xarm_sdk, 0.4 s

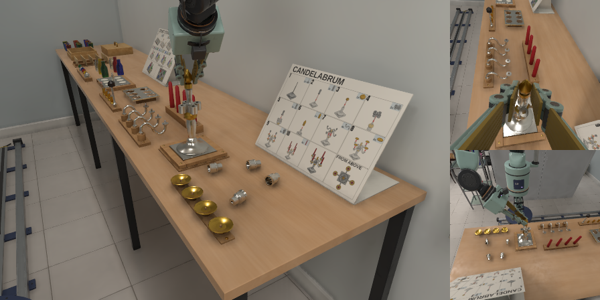R 796 -29 267, 17 68 -71, 97 -24 0, 26. Base. Camera 412 -921 507, 44 78 -45, 87 -50 -2
arm.set_servo_cartesian([795.9, -29.4, 267.2, 179.9, -44.8, 76.4])
arm.set_gripper_position(124)
base.move(0.0, 0.0, 0.0)

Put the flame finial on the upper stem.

arm.set_servo_cartesian([796.0, -29.6, 267.2, 179.9, -44.8, 76.3])
arm.set_gripper_position(193)
